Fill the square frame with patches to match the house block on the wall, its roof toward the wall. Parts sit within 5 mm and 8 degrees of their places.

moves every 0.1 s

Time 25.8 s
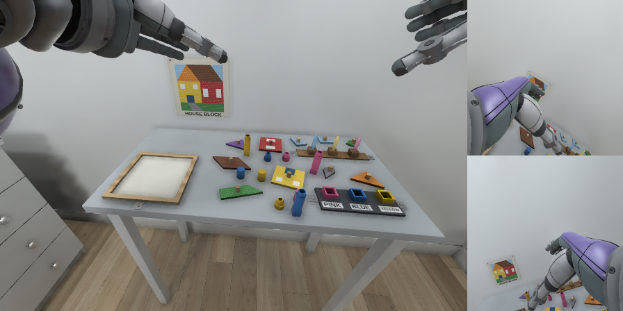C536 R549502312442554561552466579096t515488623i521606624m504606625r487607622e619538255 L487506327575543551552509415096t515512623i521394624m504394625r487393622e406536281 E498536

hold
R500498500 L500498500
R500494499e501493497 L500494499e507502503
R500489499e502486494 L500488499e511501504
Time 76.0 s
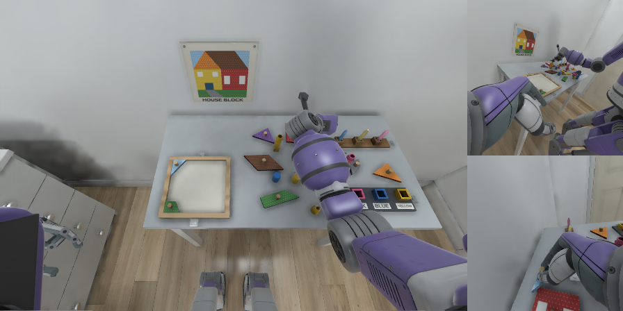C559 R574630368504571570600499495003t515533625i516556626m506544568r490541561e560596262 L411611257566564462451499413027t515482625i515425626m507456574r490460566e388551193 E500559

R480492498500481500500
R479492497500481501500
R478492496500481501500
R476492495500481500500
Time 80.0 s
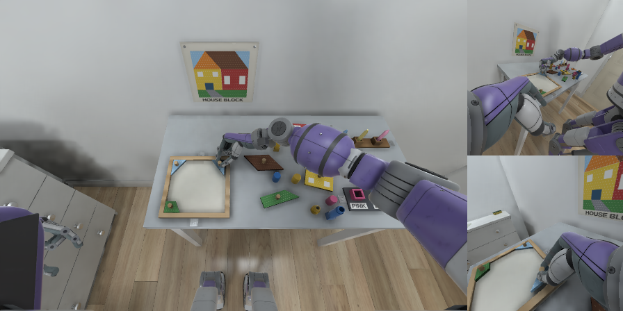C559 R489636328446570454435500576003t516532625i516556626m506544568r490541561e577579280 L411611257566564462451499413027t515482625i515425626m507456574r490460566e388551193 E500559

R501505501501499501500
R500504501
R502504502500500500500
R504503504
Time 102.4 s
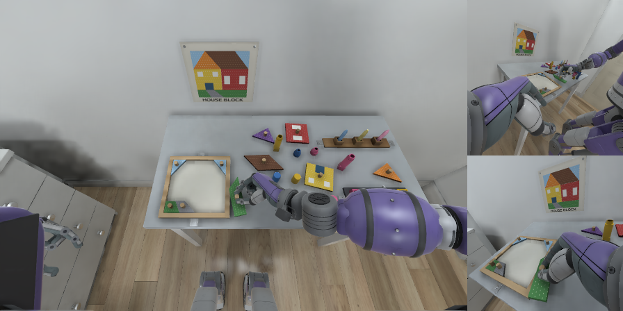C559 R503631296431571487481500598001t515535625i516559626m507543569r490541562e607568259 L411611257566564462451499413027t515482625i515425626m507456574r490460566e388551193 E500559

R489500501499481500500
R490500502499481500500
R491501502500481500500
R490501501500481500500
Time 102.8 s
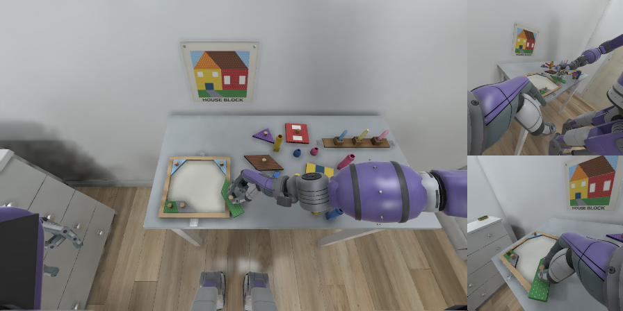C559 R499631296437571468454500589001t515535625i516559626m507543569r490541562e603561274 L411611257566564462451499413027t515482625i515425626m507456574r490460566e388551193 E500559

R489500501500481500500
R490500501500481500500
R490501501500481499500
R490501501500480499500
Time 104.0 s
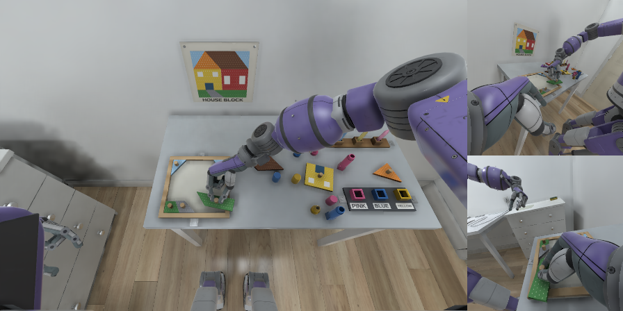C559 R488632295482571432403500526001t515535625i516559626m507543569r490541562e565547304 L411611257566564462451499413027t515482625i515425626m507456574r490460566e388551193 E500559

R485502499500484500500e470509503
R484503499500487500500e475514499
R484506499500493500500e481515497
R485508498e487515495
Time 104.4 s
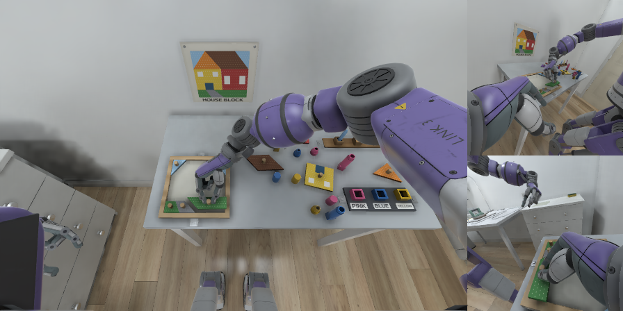C559 R482633295497571430400500504001t515535625i516559626m507543569r490541562e554552304 L411611257566564462451499413027t515482625i515425626m507456574r490460566e388551193 E500559

R491507498e495512496
Re501506498
R500500501
hold
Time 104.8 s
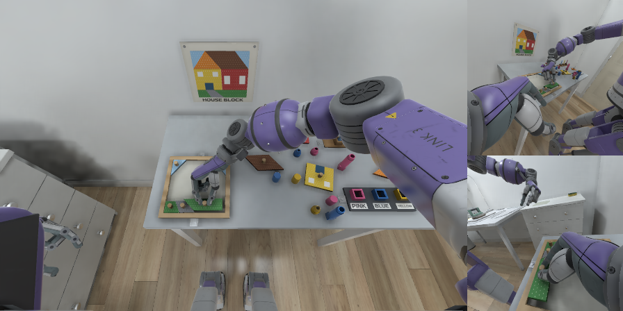C559 R479635294498571430400500503001t515535625i516559626m507543569r490541562e553556303 L411611257566564462451499413027t515482625i515425626m507456574r490460566e388551193 E500559

hold
hold
R502502500500501500500
R504505500500502499500e506506497
R503506500e505508496
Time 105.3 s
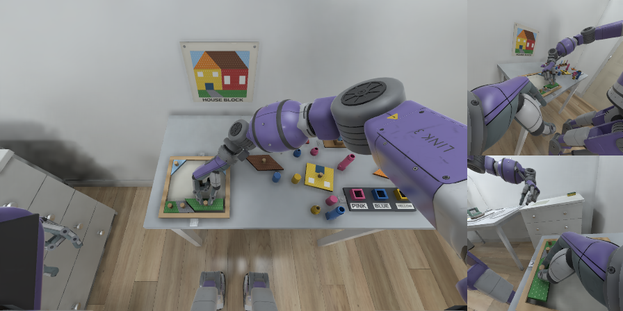C559 R480636294497571430400501505001t515535625i516559626m507543569r490541562e554557303 L411611257566564462451499413027t515482625i515425626m507456574r490460566e388551193 E500559

R501505499e502508496
R502504498
R503503495
R503502496
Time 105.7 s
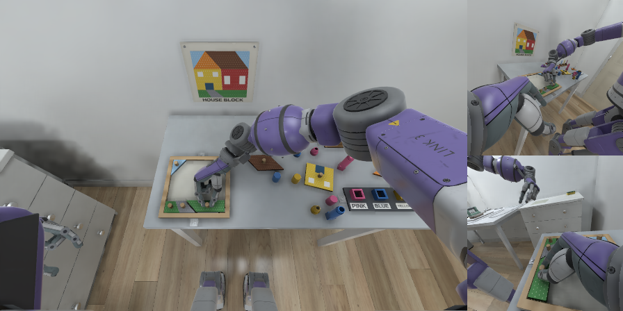C559 R480638293497571430400501505001t515535625i516559626m507543569r490541562e556559302 L411611257566564462451499413027t515482625i515425626m507456574r490460566e388551193 E500559

R502502498
hold
hold
hold
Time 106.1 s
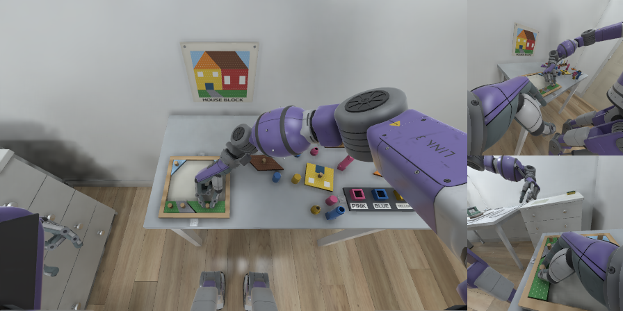C559 R481639293497571430400501505000t515536625i516560626m507543569r490541562e556559301 L411611257566564462451499413027t515482625i515425626m507456574r490460566e388551193 E500559

R501500499501500500500t501503499i501496499r500500499 L505499503
Rt500499500i500499500r500501500 L510497507
R501500499501500500500i500501500r500500501 L517498513500501500500
R500500499502500500500t500498500i500501500r500500501 L524499518
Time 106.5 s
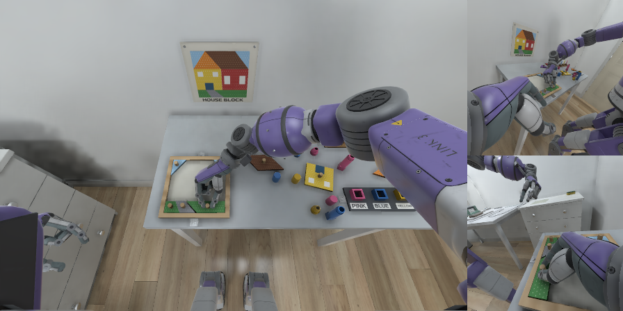C559 R481639293497572431400501505002t515535625i515561626m507543569r490542562e557559302 L415610260566564461450499413027t515482625i515425626m507456574r490460566e388552194 E500559

R500500500t500497500i500502499 L532501524501502500500
R500499501t500497500 L537503527e492505520
R500494501499500500500t500492500i499507499m500500502r500499501 L540505530501501501500
R501489500497500500500t500488500i499511500r500499502 L541507531500501501500
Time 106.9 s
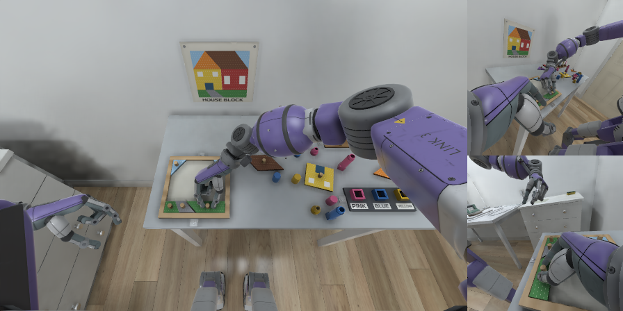C559 R481638293497573432400501505006t515532625i516563625m507543569r490542562e557557302 L428611269565564460448500415027t515482625i515425626m507456574r490460566e385554203 E500559

R506485500497504501500t500487500i500511500m500500502r500499503 L542507532501501500500
R513485500499508501500i500507500m500500502 L542508532501501500500
R522484499499512500500m500500502 L542509531
R530483499498516500500m500500502r500500501 L542510532501500501500
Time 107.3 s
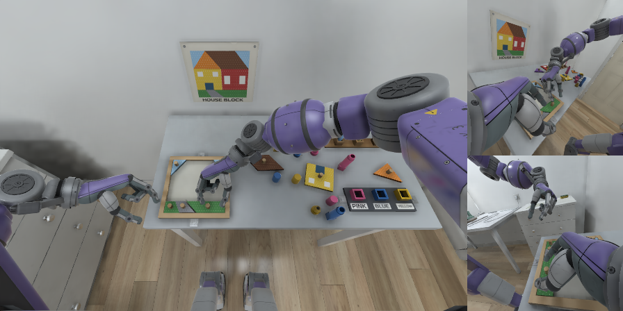C559 R486631293489571430401501516026t515519625i515575625m507543573r490540565e568552302 L449615284564565458446499416027t515482625i515425626m507456574r490460566e383561219 E500559

R538481498498518501500 L542510532
R544479498498519501500 L542510532501501500500
R547479497498518501500 L542511532
R549479497498517501500 L541511532
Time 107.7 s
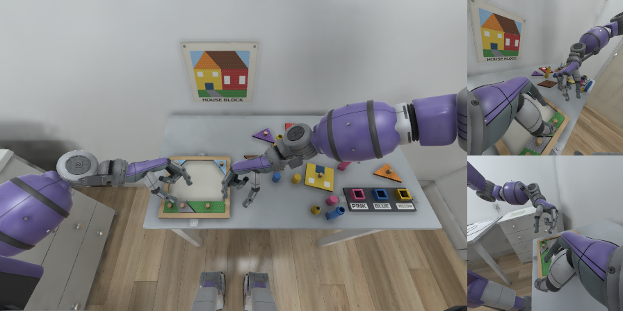C559 R504622292469569435410500543026t515518625i515576625m507543574r490540566e593544292 L467620298563565458444500417027t515482625i515425626m507456574r490460566e391575234 E500559

R550480498498518501500 L541511531501500501500
R549482497498518502500 L541511530501501501500
R547484496498517502500 L541511530
R545487497498518501500 L541511531500501500500
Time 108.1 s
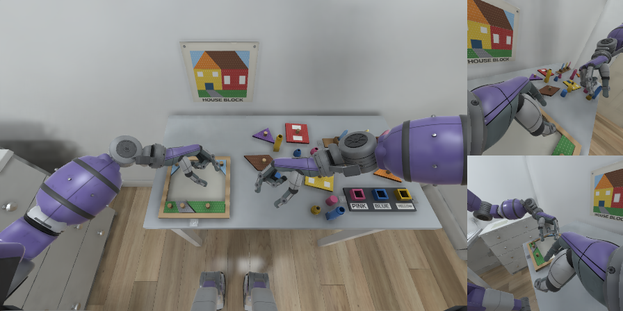C559 R524614291451567444425499566026t515518625i515576625m507543574r490540566e614537271 L485625312562566457443500418027t515482625i515425626m507456574r490460566e405586248 E500559

R540492497498518501500 L541511532
R533496497499517502500 L541511531501501501500
R524500498499515502500 L540510530501501501500
R516503498499513501500 L540509530501501501500
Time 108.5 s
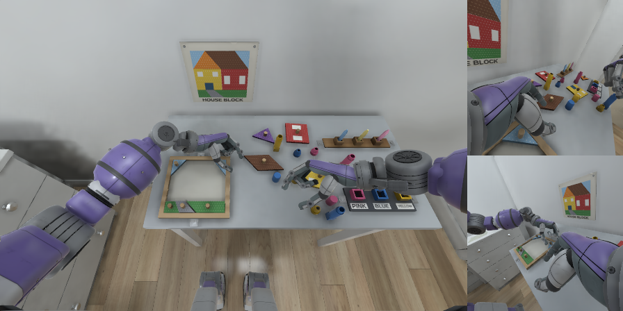C559 R538611290436565458444499583026t515518625i515576625m507543574r490540566e623534252 L503629325561566456441500419027t515482625i515425626m507456574r490460566e423590264 E500559

R508502499499507500500 L537509527501501501500
R502501500500502500500 L531507523501501501500
L524506518
L518505512501501500500
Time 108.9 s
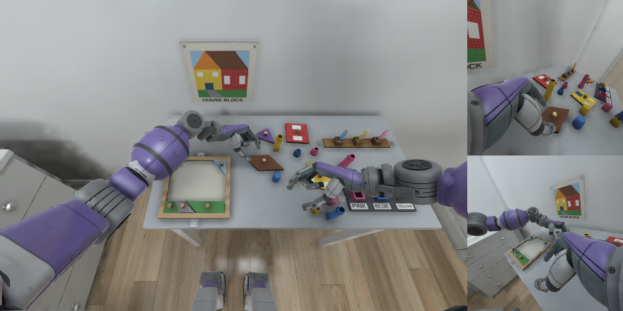C559 R540612290434564462450500587026t515518625i515576625m507543574r490540566e624534249 L516633335559567455440500420027t515482625i515425626m507456574r490460566e438588275 E500559

L510503505
hold
L499500500
hold
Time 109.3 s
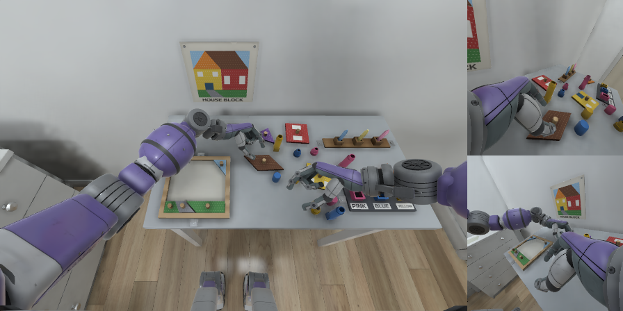C559 R540612290434564462450499586026t515518625i515576625m507543574r490540566e624534249 L519633337559567455439500421027t515482625i515425626m507456574r490460566e441588276 E500559

hold
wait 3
L499500500
hold
hold
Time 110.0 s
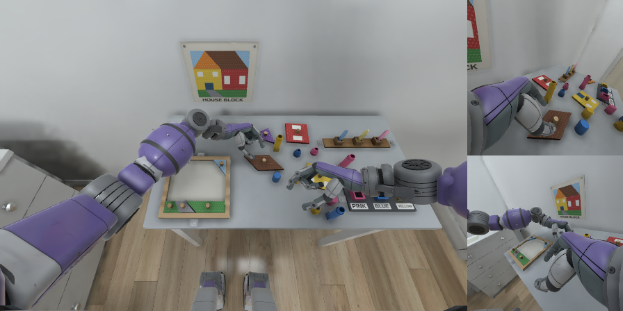C559 R540612290434564462450499586026t515518625i515576625m507543574r490540566e624534249 L519633337559567455439500421027t515482625i515425626m507456574r490460566e441588276 E500559

hold
L504505496t500493500i500507500
L508510493
L510512491t500493499i500507499
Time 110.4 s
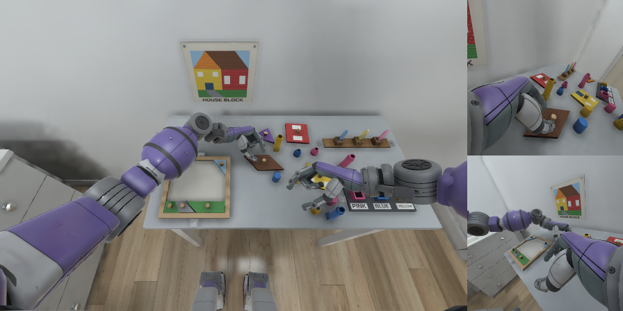C559 R540612290434564462450499586026t515518625i515576625m507543574r490540566e624534249 L520635335559567455439500421019t515477625i515430626m507456574r490460566e442589275 E500559

L510512492t500494499i500507499
L508510493t500495500i500506500
L506507495
L504504498t500496500i500504500
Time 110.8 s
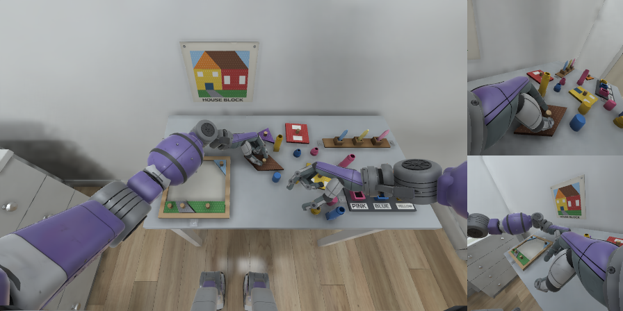C559 R540612290434564462450499586026t515518625i515576625m507543574r490540566e624534249 L524640332559567455439500421009t515471625i515437626m507456574r490460566e444590274 E500559

L502502499t500495500i501506500
Lt500495500
Lt500495500i501505500
L500500500t500498499i500503499
Lt500496498i500505498m500501499r500500498
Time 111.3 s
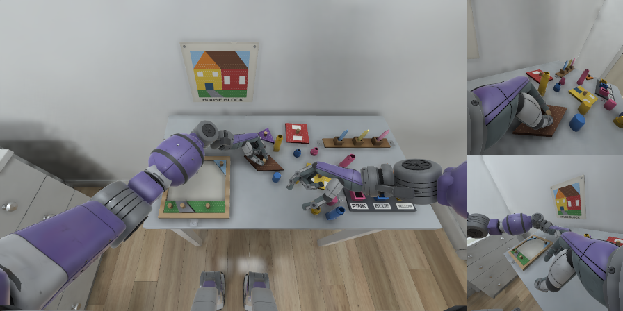C559 R540612290434564462450499586026t515518625i515576625m507543574r490540566e624534249 L524640332559567455439500421003t515467625i516442626m507456574r490460566e445590274 E500559

Lm500500497r500500497
Lt500494499i501505499r500500497
L500499500m500500497r500500497
L500494500
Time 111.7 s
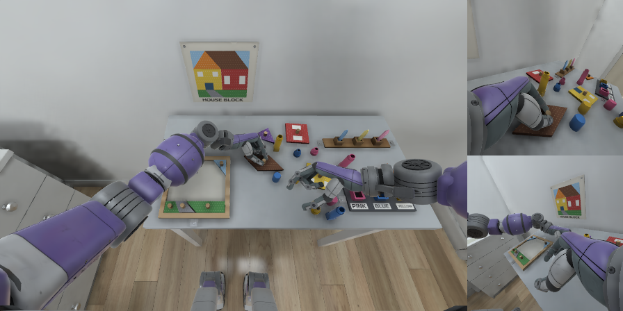C559 R540612290434564462450499586026t515518625i515576625m507543574r490540566e624534249 L524640332559567455439500421002t515466625i516442626m507456571r490460562e445590274 E500559

L499488500
L491483499
L481482497
L468483495
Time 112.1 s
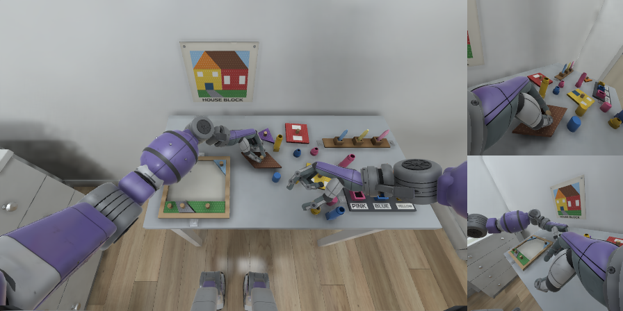C559 R540612290434564462450499586026t515518625i515576625m507543574r490540566e624534249 L520633332559567455439500421002t515466625i516442626m507456570r490460561e439590272 E500559

L456484493500501500500i501506498m500500499r500499499
L450488492e462493488
L446492492499501500500e462491487
L447497492499502500500
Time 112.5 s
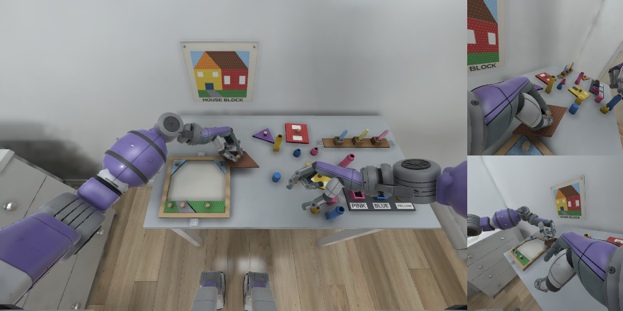C559 R540612291434564462450499586026t515518625i515576625m507543574r490540566e624535249 L499628329558567455439500421002t515466625i516443626m507456569r490459560e422588267 E500559

L448502492
L451507494
L461513494500501499500
L473516496
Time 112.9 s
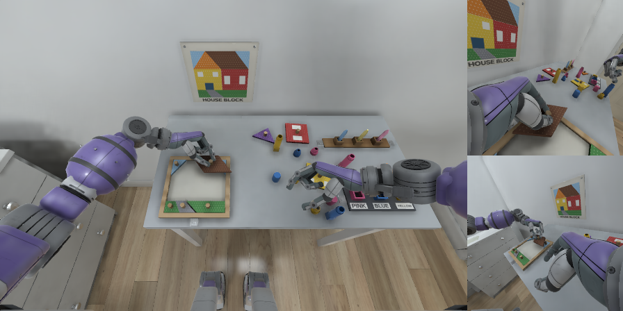C559 R540612291434564462450499586026t515518625i515576625m507543574r490540566e624535249 L481630326558567454438500422002t515466625i516443626m507456569r490459560e413586261 E500559

L485517498
L494511499
L499503500500501501500t501494499i500505499m500500499
hold
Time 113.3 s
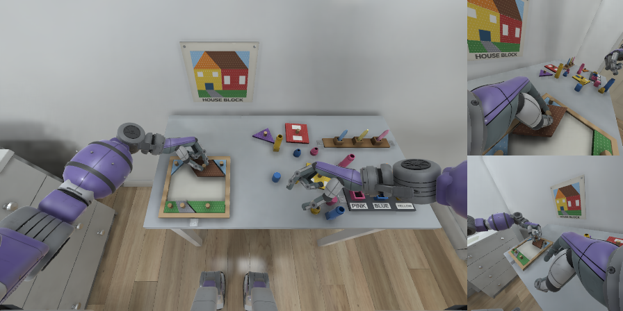C559 R540612291434564462450499586026t515518625i515576625m507543574r490540566e624534249 L475636325558567453437500423002t515466625i516442626m507456569r490459560e413586261 E500559

hold
hold
L500503501499499500500
L499505501498499500500
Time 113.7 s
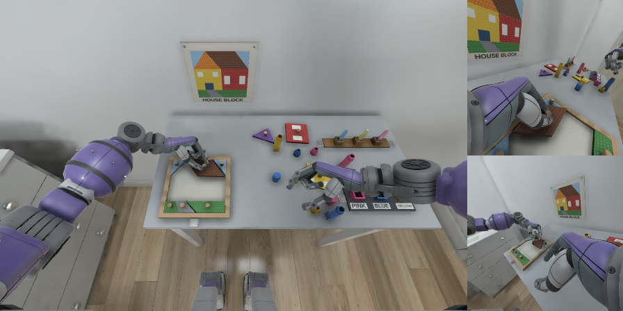C559 R540612291434564462450499586026t515518625i515576625m507543574r490540566e624535249 L475636325557567453437500422002t515466625i516442626m507456568r490459560e413586261 E500559

L499506500
L500505501
L502504503
L504502505
